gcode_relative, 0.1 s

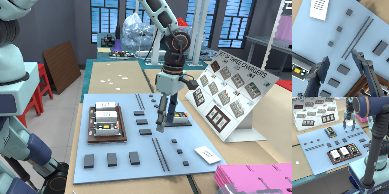R 540 -87 94, -1 1 -100, -71 -71 0, 64. Base. Camera 290 -722 489, 24 88 -41, 97 -23 8

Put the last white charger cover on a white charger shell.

G91 G1 X21.7 Y-16.6 Z-0.1 A0.0 B0.1 C-5.2 S64.0
